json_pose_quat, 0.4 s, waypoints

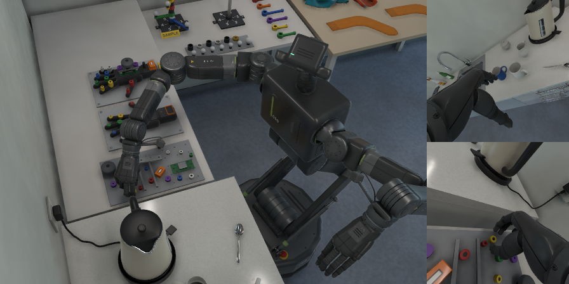R 639 -141 887, 5 5 -100, 69 72 7, 31, tips 15 24 124, 24 70 125, 6 70 125, -10 41 66, -21 39 60. L 353 504 1200, 0 0 -100, -100 0 0, 96, tips 15 12 123, 21 -106 124, 4 -106 125, -13 -107 122, -28 -104 102. Base. Camera 914 705 2250, -37 -50 -78, -83 55 4
{"right": {"position": [0.639, -0.141, 0.887], "rotation": [0.012, 0.372, 0.928, 0.030], "gripper": 0.031, "thumb": [0.015, 0.024, 0.124], "index": [0.024, 0.070, 0.125], "middle": [0.006, 0.070, 0.125], "ring": [-0.010, 0.041, 0.066], "little": [-0.021, 0.039, 0.060]}, "left": {"position": [0.353, 0.504, 1.200], "rotation": [0.001, 0.707, -0.707, 0.000], "gripper": 0.096, "thumb": [0.015, 0.012, 0.123], "index": [0.021, -0.106, 0.124], "middle": [0.004, -0.106, 0.125], "ring": [-0.013, -0.107, 0.122], "little": [-0.028, -0.104, 0.102]}, "base": [0.000, 0.000, 0.000]}

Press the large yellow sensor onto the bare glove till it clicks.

{"right": {"position": [0.640, -0.142, 0.883], "gripper": 0.032, "thumb": [0.015, 0.023, 0.125], "little": [-0.021, 0.039, 0.059]}, "left": {"position": [0.352, 0.504, 1.200]}}
